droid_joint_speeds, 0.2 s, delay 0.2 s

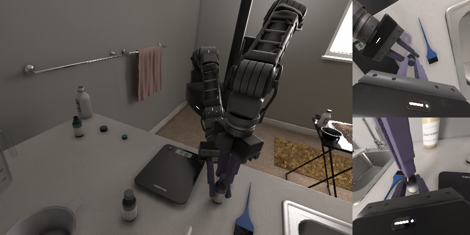R joints -68 90 -2 50 17 -5 -23, 364 591 38, 32 84 -44, 93 -36 0, 32. L joints 64 13 21 91 -21 64 151, 361 586 97, 0 0 -100, -14 99 0, 21. Torso joints 595. Camera 629 865 456, -33 -81 -48, -94 34 8

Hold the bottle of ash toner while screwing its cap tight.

[0.00, 0.00, 0.00, 0.00, 0.00, 0.00, 0.00, 1.00, 0.00, 0.01, -0.01, 0.03, -0.01, -0.04, 0.01, 1.00, 0.000]
